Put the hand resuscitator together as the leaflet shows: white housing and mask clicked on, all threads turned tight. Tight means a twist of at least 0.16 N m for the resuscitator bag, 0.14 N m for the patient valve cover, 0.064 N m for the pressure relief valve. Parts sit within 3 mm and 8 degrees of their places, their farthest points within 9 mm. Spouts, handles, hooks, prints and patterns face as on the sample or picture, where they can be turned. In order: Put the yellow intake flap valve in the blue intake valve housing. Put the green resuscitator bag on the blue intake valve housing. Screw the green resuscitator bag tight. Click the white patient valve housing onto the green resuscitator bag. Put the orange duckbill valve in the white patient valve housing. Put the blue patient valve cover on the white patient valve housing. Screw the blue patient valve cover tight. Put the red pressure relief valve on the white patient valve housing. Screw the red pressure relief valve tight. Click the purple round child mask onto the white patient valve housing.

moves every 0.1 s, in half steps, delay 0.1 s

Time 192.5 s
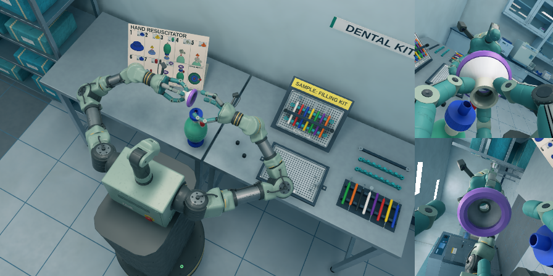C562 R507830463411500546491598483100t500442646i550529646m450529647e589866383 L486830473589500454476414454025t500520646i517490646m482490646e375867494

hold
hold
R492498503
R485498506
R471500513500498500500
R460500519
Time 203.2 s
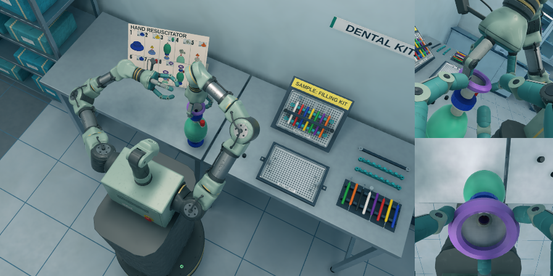C562 R501841464500600502555501416074t500455646i539522645m461523645e545793410 L475831479589499454476415454044t500529646i526485646m474485647e367869490

R502538500
R504526500496498498500
R504510500
R502498500
R502488498
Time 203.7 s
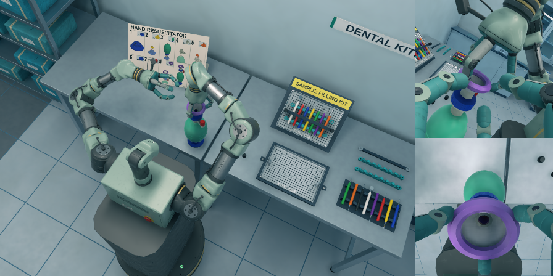C562 R501841464500600502554501416074t500455645i539521645m462523645e544793410 L475831479589499454476415454044t500529646i526485646m474485647e367869490

R502484498
R502482496
hold
R499486492
hold
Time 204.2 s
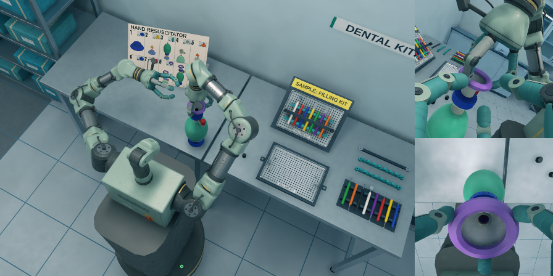C562 R501840465501600501555500417074t500455645i539522645m461523645e543792409 L475831479589499454476414454044t500529646i526485646m474485647e367869490

hold
hold
hold
hold
R500494496
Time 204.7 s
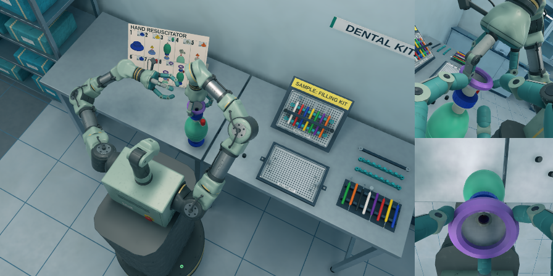C562 R501839465501600501555500417074t500455645i539522645m461523645e543792409 L475831479589499454476415454044t500529646i526485646m474485647e367869490

hold
hold
R502494496
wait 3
R502498496
R500502496
R500506496
R500508496502500500500
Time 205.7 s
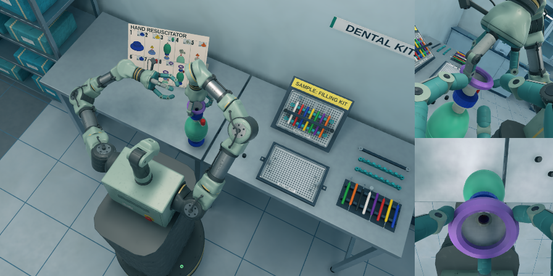C562 R501839465501600501555500417074t500455645i539522645m461523645e543791409 L475831479589499454476415454044t500529646i526485646m474485647e367869490

R502508496
R501506494t500530491i462479484m537478485
Rt500511499i486492498m514492498
Rt500499500i501500500m499500500
Rt500498500i501501500m499501500
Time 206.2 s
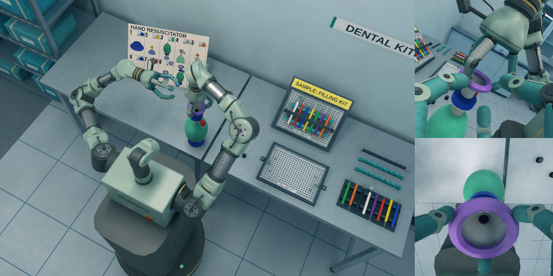C562 R501841464501600502555501417075t500455646i539522646m461524646e544792409 L475831479589499454476415454044t500529646i526485646m474485647e367869490

Rt500497500i502501500m498501500
Rt500497500i502501500m497501500
Rt500491500i508505500m492504500
Ri508506500m493503500
Rt500495501m495502501
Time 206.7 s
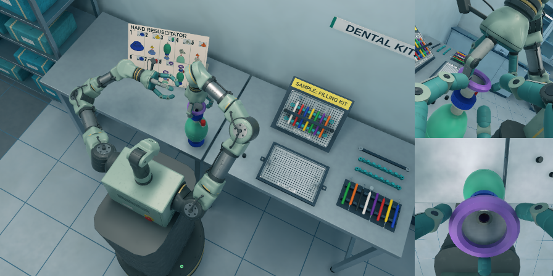C562 R501841464501600501555501417085t500449646i544524646m457526646e544792409 L475831479589499454476415454044t500529646i526485646m474485647e367869490

Ri502502501
Ri499500501
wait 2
R502496498
R502494498
R502484496
R502472496
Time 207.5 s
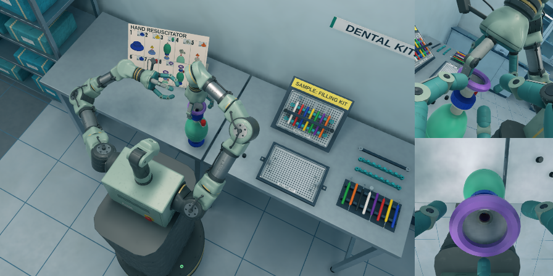C562 R501841464501600501555501417096t500444647i549528647m452528647e544792409 L475831479589499454476415454044t500529646i526485646m474485647e367869490

R500446496
R500424496t500495500i504502500m496502500
R500406496t500487500i511506500m488506500
R500402496t500479500i518510500m482510500
R500416496t500482500i519511499m481511499
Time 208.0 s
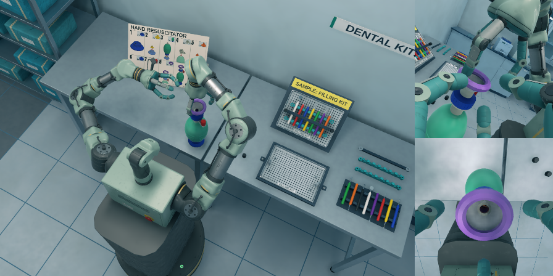C562 R501831464501600501555501417105t500439647i552530647m448530647e539788407 L475831479589499454476415454044t500529646i526485646m474485647e367869490

R502436496t500488500
R502462496t500494499
Rm499501500
hold
Rt500499500
